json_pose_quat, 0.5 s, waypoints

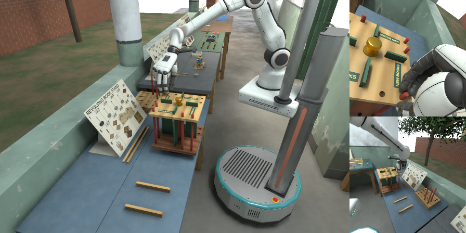R 461 494 285, -3 4 -100, -7 100 4, 22, tips 21 45 177, 34 88 178, 9 88 178, -14 57 92, -31 57 80. Base. Camera -261 1303 816, 54 -64 -55, -77 -63 -1
{"arm": {"position": [0.461, 0.494, 0.285], "rotation": [0.012, 0.035, -0.999, -0.020], "gripper": 0.022, "thumb": [0.021, 0.045, 0.177], "index": [0.034, 0.088, 0.178], "middle": [0.009, 0.088, 0.178], "ring": [-0.014, 0.057, 0.092], "little": [-0.031, 0.057, 0.080]}, "base": [0.000, 0.000, 0.000]}

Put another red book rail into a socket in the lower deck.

{"arm": {"position": [0.461, 0.494, 0.293], "middle": [0.009, 0.089, 0.178], "ring": [-0.014, 0.057, 0.094], "little": [-0.031, 0.057, 0.083]}}
